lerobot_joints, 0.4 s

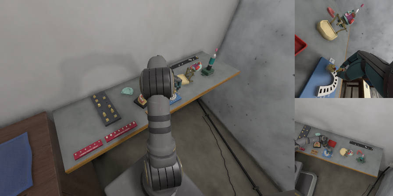R joints 29 31 -14 88 -36 65 86, 335 -376 59, -20 8 -98, -42 -91 1, 3, tips 13 28 105, 14 50 106, 6 37 53. Torso joints 456. Base. Head -39 48. Camera 1 108 608, 52 -43 -74, -63 -78 0
{"j1.pos": 29.2, "j2.pos": 31.4, "j3.pos": -14.1, "j4.pos": 88.4, "j5.pos": -35.9, "j6.pos": 65.0, "j7.pos": 86.3, "grip.pos": 4, "thumb_x.pos": 12.5, "thumb_y.pos": 27.6, "thumb_z.pos": 104.8, "index_x.pos": 13.7, "index_y.pos": 50.0, "index_z.pos": 105.8, "middle_x.pos": 5.5, "middle_y.pos": 37.4, "middle_z.pos": 52.7, "t1.pos": 456.3, "forward.pos": 0.0, "left.pos": 0.0, "turn_left.pos": 0.0, "pan.pos": -39.1, "tilt.pos": 47.6}

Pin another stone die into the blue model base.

{"j1.pos": 29.0, "j2.pos": 31.7, "j3.pos": -14.2, "j4.pos": 89.0, "j5.pos": -36.0, "j6.pos": 64.3, "j7.pos": 86.8, "grip.pos": 0, "thumb_x.pos": 13.2, "thumb_y.pos": 32.4, "thumb_z.pos": 103.7, "index_x.pos": 14.0, "index_y.pos": 45.0, "index_z.pos": 103.8, "middle_x.pos": 5.5, "middle_y.pos": 37.4, "middle_z.pos": 55.8, "t1.pos": 456.3, "forward.pos": 0.1, "left.pos": 0.2, "turn_left.pos": 0.0, "pan.pos": -39.0, "tilt.pos": 47.6}
